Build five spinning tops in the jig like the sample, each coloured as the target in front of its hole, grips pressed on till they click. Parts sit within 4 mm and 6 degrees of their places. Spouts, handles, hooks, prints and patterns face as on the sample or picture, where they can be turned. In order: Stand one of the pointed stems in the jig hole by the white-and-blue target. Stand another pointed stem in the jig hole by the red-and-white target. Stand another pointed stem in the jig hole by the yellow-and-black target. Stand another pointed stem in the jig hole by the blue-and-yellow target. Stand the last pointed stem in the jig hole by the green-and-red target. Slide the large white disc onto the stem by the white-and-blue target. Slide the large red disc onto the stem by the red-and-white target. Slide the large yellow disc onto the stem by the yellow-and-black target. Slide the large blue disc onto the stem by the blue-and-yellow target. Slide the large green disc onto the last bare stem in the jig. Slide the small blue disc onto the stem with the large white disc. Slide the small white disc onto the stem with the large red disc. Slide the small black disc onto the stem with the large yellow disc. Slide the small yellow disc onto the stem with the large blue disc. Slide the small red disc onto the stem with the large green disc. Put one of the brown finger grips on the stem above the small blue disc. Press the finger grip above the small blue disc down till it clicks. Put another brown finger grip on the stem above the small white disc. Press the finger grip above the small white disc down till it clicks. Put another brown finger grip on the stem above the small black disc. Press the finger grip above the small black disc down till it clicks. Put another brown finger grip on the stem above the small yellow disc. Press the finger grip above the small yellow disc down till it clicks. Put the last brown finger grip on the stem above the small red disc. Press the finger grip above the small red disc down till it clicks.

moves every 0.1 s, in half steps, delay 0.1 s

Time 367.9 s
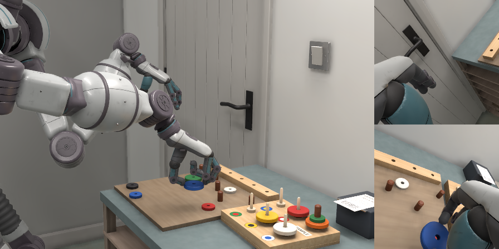C514 R511625592499600501600501508029t523524636i524592636m509555580e404543509 L473596728500600501400500496119t521513652i530370654m506370654e398627678

R602472490498518498500
R602474490498518498500e565498540
R602478490498518498500e564496544
R604478490498518498500e564498548
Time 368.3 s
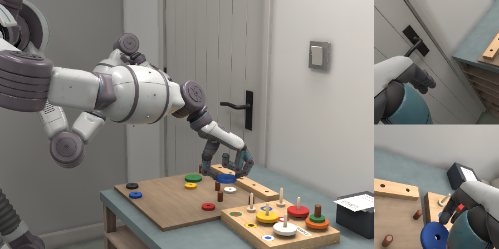C514 R534619590499600500600501495029t523524636i524592636m509555579e418544518 L473596728500600501400500496119t521513652i530370654m506370654e398627678

R605482488498518498500
R603486488498518498500
R598492490498516498500
R588500491498516498500
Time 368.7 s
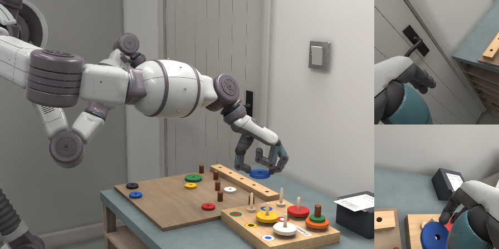C514 R556615587499600501598501481029t523524636i524592636m509555579e432544529 L473596728500600501400500496119t521513652i530370654m506370654e398627678

R562510492498512498500
R536514495
R514512497498502496500
R502506498
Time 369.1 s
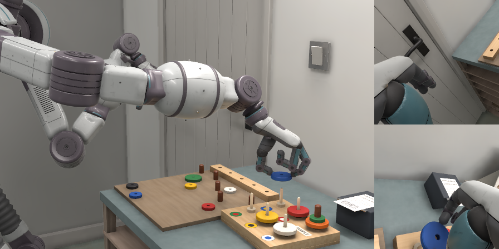C514 R568617586499600500597501475029t523524636i524592636m509555579e441545539 L473597728500600501400500496119t521513652i530370654m506370654e398627678

hold
hold
R502514500
R504526502
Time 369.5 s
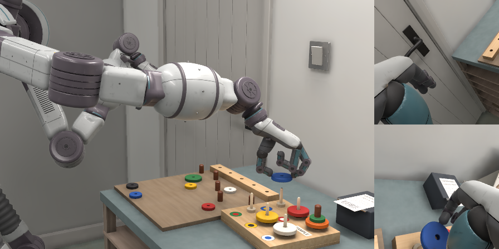C514 R568618586500600500597500474029t523524636i524592636m509555579e441546539 L473596728500600501400500496119t521513652i530370654m506370654e398627678

R502532502
R502528500
R500528500
R498528502
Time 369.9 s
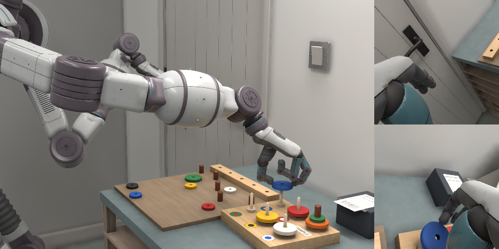C514 R569624586500600500597500474029t523524636i524592636m509555579e442548541 L473596728500600501400500496119t521513652i530370654m506370654e398627678

R500532500
R500538500
R500538500
R500530500t502514496i502487496
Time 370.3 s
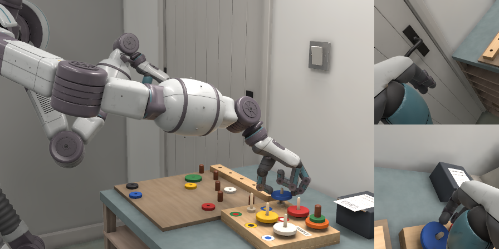C514 R569632586500600500597500474029t523524636i524592636m509555579e442552542 L473596728500600501400500496119t521513652i530370654m506370654e398627678

R500516500t501505499i501495499
Rt500500501i500500501
R500502500t500499501i500501501
hold
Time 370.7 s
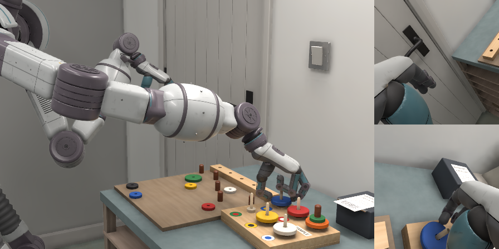C514 R569635586500600500597500474030t523524636i524592637m509555579e442553543 L473596728500600501400500496119t521513652i530370654m506370654e398626678

hold
hold
hold
R500486500t500500501
R500470500i500500501
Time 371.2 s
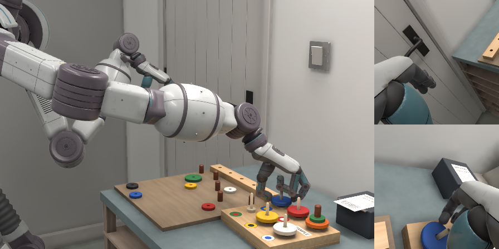C514 R569635586500600500597500474031t523523637i524593637m509555579e442554543 L473596728500600501400500496119t521513652i530370654m506370654e398627678

R496444504t500501500m500499503
R487432514t500500499i499501501m500500507
R465446539t500499499m500498509e493470482
R444472564i500501500m500500508
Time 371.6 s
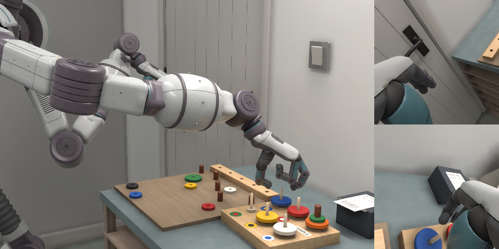C514 R568624587501600500597499474030t524523637i524593638m509554583e441549540 L473596728500600500400500496119t521513652i530370654m506370654e398626678

R431492573500500502500m500500506
R431498577
R431506577m500500502
R431510577
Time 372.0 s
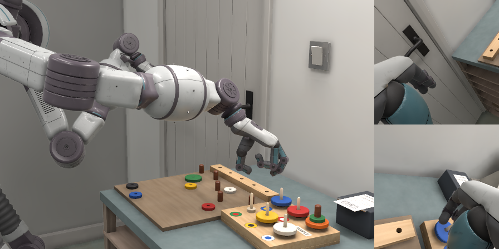C514 R554621602501600500597499474032t524522636i524594638m509554591e439547537 L473596728500600500400500496119t521513652i530370654m506370654e398627678

R429510577
R429512577
R431516575
R431518575m500500501
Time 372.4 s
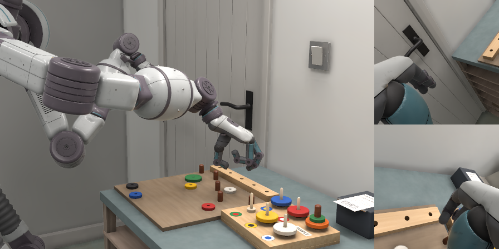C514 R539623619501600500597499474032t524522636i524594638m509554592e439550538 L473596728500600501400500496119t521513652i530370654m506370654e398627678

R431518575
R431520575
R433524576e519518531
R433526576e521520533
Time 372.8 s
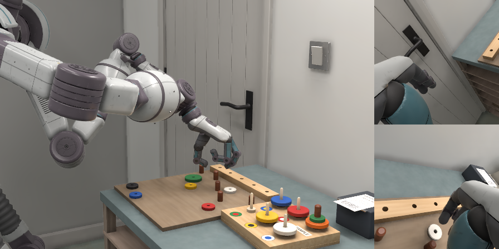C514 R523627635500600500597500474032t524522636i524594638m509554593e441554542 L473596728500600501400500496119t521513652i530370654m506370654e398627678

R437530568e519526535
R446534558
R464528541
R479526521
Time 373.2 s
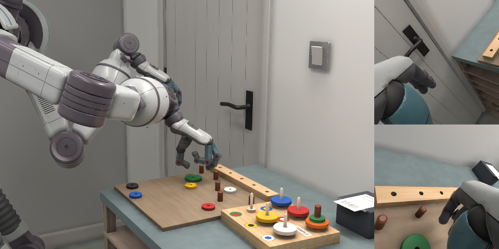C514 R510633650500600500597500474032t524522636i524594638m509554593e445559549 L473596728500600501400500496119t521513652i530370654m506370654e399627678

R492516508
hold
R500500500
hold
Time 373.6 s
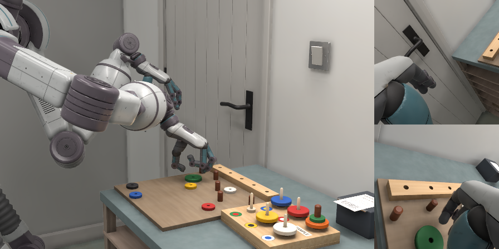C514 R507637653500600500597500474032t524522636i524594638m509554593e446562552 L473596728500600501400500496119t521513652i530370654m506370654e399627678

R500502500
R500510502500502500500
R500522504
R500526502
R500522500t500502497i500499497
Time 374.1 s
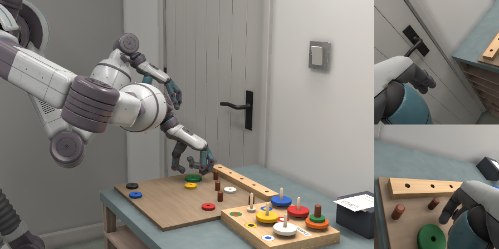C514 R507639653500600500596500473032t524522636i524594638m509554593e446563552 L473596728500600501400500496119t521513652i530370654m506370654e398627678

R500512500t501505497i501495497
R500504500500498500500
Rt500499501i500499500
Rt500506500i501493499m500500498
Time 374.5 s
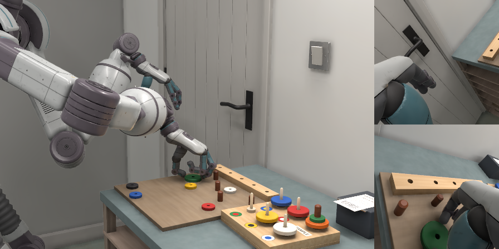C514 R507642653500600500597500474029t524524634i524593636m509554593e446564553 L473596728500600501400500496119t521513652i530370654m506370654e399627678

Rt501513498i502487496m500499496
Rt501519495i502483494
R500498500m500500496
R502488496i503483494m500500496
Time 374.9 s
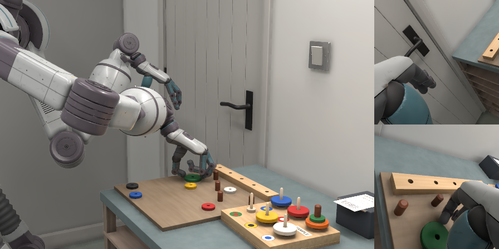C514 R507642653499600500597500474029t524524635i524592636m509553590e446564553 L473596728500600501400500496119t521513652i530370654m506370654e399627678

R506474488m500500496
R517462467m500500496
R528458443m500500496
R539456425
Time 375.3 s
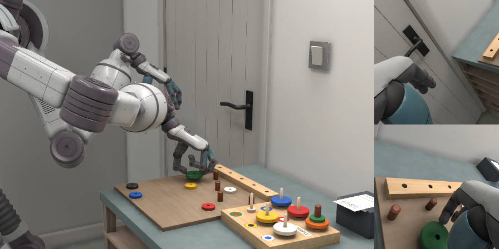C514 R509637650500600499597500474029t523524635i525592636m509553585e445561550 L473596729500600500400500496119t521513652i530370654m506370654e399627678

R543460416m500500497
R545462414
R545466412m500501498
R545470412
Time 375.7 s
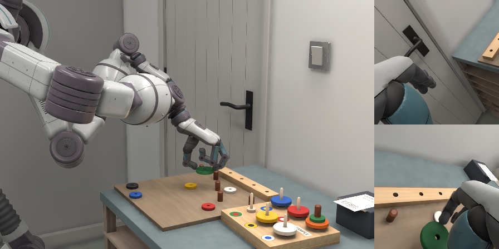C514 R518628633500600500597500474029t523524635i525592636m509554581e439554539 L473596728500600500400500496119t521513652i530370654m506370654e399627678

R545470410m500502498
R545470410
R545474410e471472467
R545478412e475474471
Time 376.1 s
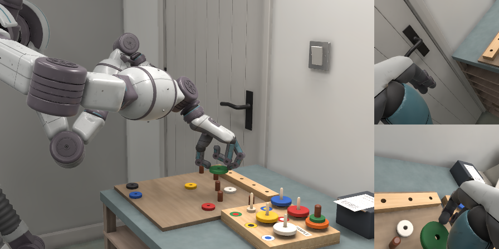C514 R528621613499600500597500474030t523524635i525592636m509556579e432548530 L473596728500600500400500496119t521513652i530370654m506370654e399627678

R547478410e475480475
R545484410e479484479
R547482408
R543494414
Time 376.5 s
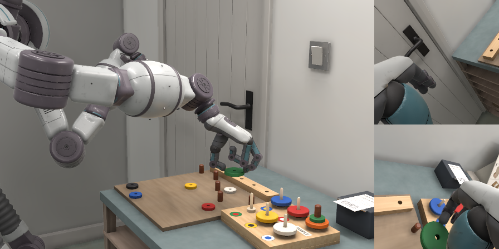C514 R538616593500600500597500474030t523524635i525592636m509556578e427543524 L473596728500600500400500496119t521513652i530370654m506370654e398626678

R539498423
R528508447
R515514469
R506510488
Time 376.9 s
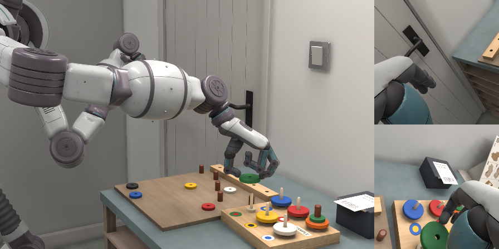C514 R546616577499600500597501474030t523524635i525592636m509556578e424542522 L473596728500600501400500496119t521513652i530370654m506370654e398627678

hold
hold
hold
R500512500
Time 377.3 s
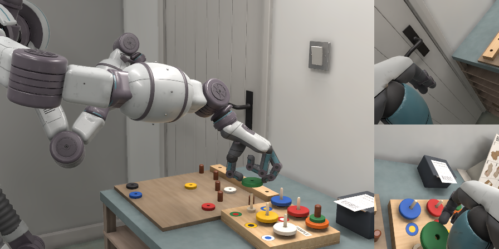C514 R547618576500600500597500474030t523524635i525592636m509556578e424543522 L473596728500600501400500496119t521513652i530370654m506370654e398627678

R502526502
R502532502
R500530500
R500528498t503519494
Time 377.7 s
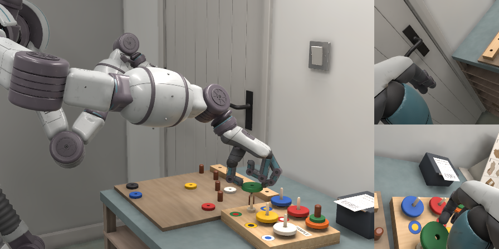C514 R547622576500600500597500474030t523524635i525592636m509556578e425545523 L473596728500600501400500496119t521513652i530370654m506370654e398627678

R500526500
R500532500
R498540500
R498538500
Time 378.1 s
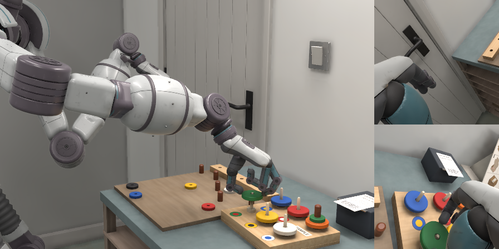C514 R547627576500600500597500474030t524524635i525592636m509556578e425547524 L473596728500600501400500496119t521513652i530370654m506370654e398627678

R500528500t501514496i501487496
R500516500t500505499i500495499
R500508500t500500501i500500501
Rt500499501i500501501
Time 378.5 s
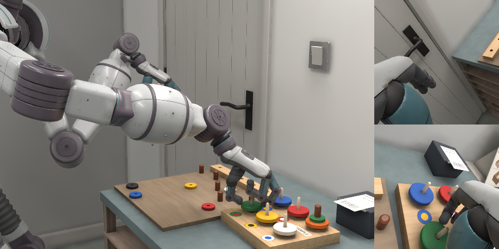C514 R547635576500600500597500474030t524524635i524592636m509556578e426550525 L473596728500600501400500496119t521513652i530370654m506370654e398627678

Ri500501501
hold
hold
Rt499500501
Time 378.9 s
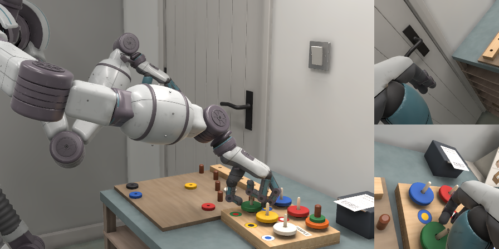C514 R547635576500600500597500474031t524523636i524593637m509556578e426550525 L473596728500600501400500496119t521513652i530370654m506370654e398627678

hold
Rt500500501
R500500500i500500501
R500488500
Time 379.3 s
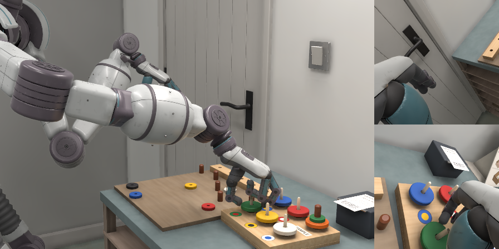C514 R547635576500600500597500474031t524523637i524593637m509556578e426550525 L473596728500600501400500496119t521513652i530370654m506370654e398627678

R500472500
R496448502t500500499m500499504
R486432505502496500500t500501497i500500498m499499515e489466484
R457444520502486500500t500504496i501497497
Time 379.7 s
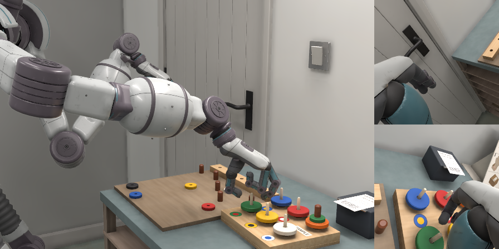C514 R547627576500600500597500475031t524523637i524593638m509555581e425548524 L473596728500600500400500496119t521513652i530370654m506370654e399627678

R425470533500478500500t500504497i501496497m500500509
R408492541500474502500
R406500543500474502500i500496500
R406506545502472502500t500501500
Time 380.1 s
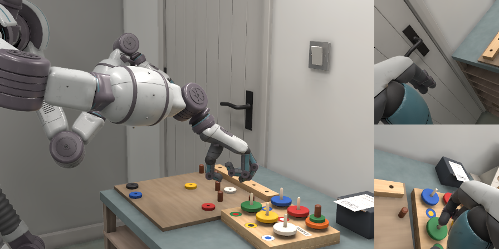C514 R531620583501600500600499491025t524527633i525589635m509554593e416543517 L473596728500600500400500496119t521513652i530370654m506370654e398627678

R406510547502472502500t500503500
R406512545502472502500i500498499m500500499
R404514544502472502500t500501500i500499500m499500500e457494476
R404516542502472502500i500499500e459492478
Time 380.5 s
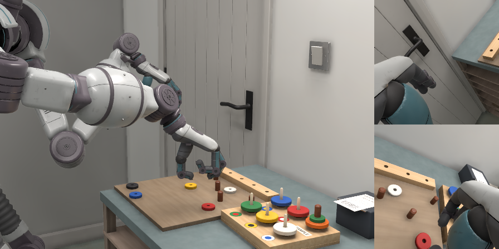C514 R511623593501600500599499511021t524529633i525586635m509554593e406543510 L473596728500600500400500496119t521513652i530370654m506370654e398627678

R406516545502474502500t500501500i500501500e465494483
R406520545500474502500t500501500
R408522543500472502500m501500500
R408526543502472502500
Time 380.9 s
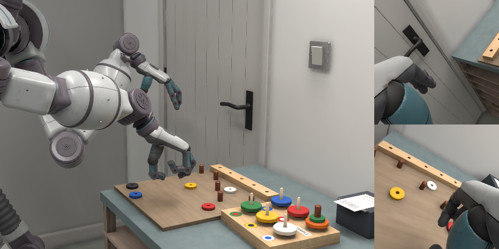C514 R490626603501600499595500531020t524530633i525586635m508554593e398542506 L473596728500600500400500496119t521513652i530370654m506370654e398627678

R410526543502474502500
R416530539502476502500
R427532533502478502500
R449532524500484502500
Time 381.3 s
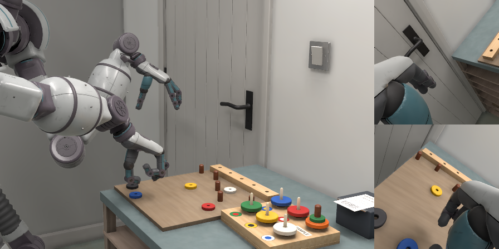C514 R471632611500600500588500548020t524530633i525587635m509554593e392543504 L473596728500600500400500496119t521513652i530370654m506370654e399627678

R471528513500492500500
R488516506
hold
R500500500
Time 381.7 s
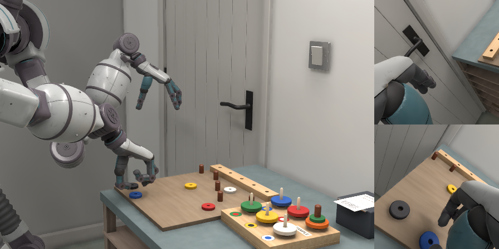C514 R466637614501600500585500553020t524530633i525587635m509554593e391545504 L473596728500600501400500496119t521513652i530370654m506370654e399627678

hold
R500502500
R498512500e506498502
R496524498500502502500
R498526498
R498524500500500500500t500501500i500499500
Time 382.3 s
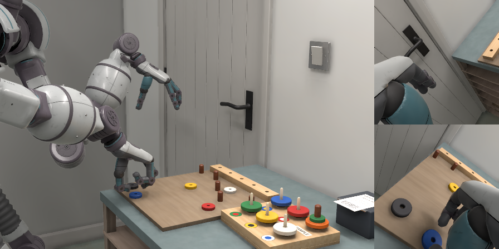C514 R465639614500600500585500552020t524530633i525587635m509554593e392545505 L473596728500600501400500496119t521513652i530370654m506370654e398627678

R500514500t500505500i500496500
R500506500500498500500i500495500
hold
Rt500499499i500499499
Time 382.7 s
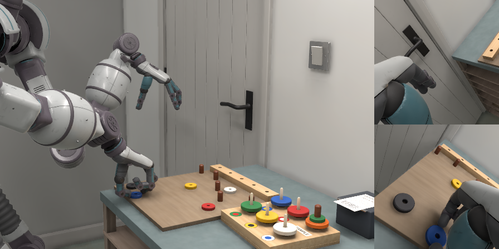C514 R465643614500600500585500553017t524533634i525584635m509554593e392547505 L473596728500600501400500496119t521513652i530370654m506370654e399627678

Rt500502498i500497498m500500497
Rt501504498i501495498m500499496
Rm500499496
Rt501506499i501495499m500500496
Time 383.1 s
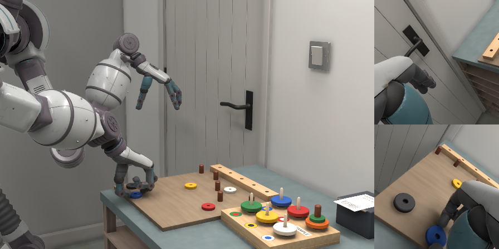C514 R465643614500600500585500553017t524532633i526584635m509554590e392547505 L473596728500600501400500496119t521513652i530370654m506370654e399627678

Rt500506498m500500496
Rm500500496
R500500500m500500496
hold
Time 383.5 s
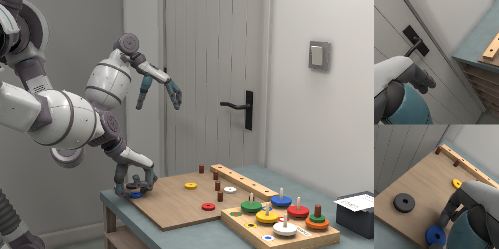C514 R465643614500600500585500553016t524532633i526584635m509554585e392547505 L473596728500600501400500496119t521513652i530370654m506370654e399627678

Ri501494498m500500496
hold
R504488498
R510476492500502500500m500501498
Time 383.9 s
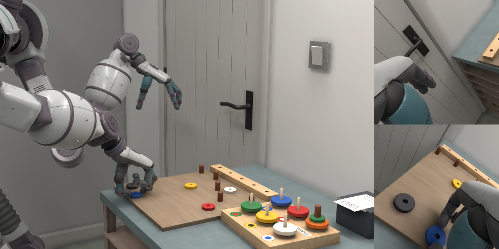C514 R465642614500600500585500553016t524532633i526584635m509554580e392547505 L473596728500600501400500496119t521513652i530370654m506370654e399627678

R529466477500508500500
R549462462500512500500
R568460448500516500500
R576466443500518500500
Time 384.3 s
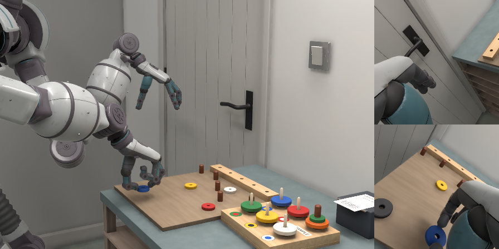C514 R473635608500600500588500547017t524532633i526584635m509555579e391543504 L473596728500600500400500496119t521513652i530370654m506370654e399627678

R582470441500520500500
R582474439500520500500
R582474439498520498500e516486505
R580476439498520498500
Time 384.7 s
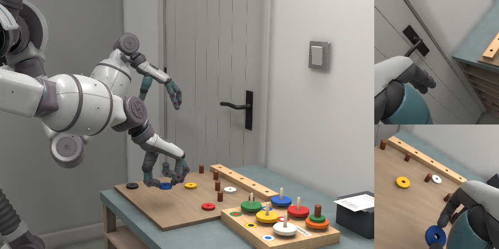C514 R491628594499600501594500534017t524532633i526584635m509555579e392541504 L473596728500600501400500496119t521513652i530370654m506370654e398627678

R582478439498520500500
R580482437500520500500
R582482437500518498500
R582482439498518498500
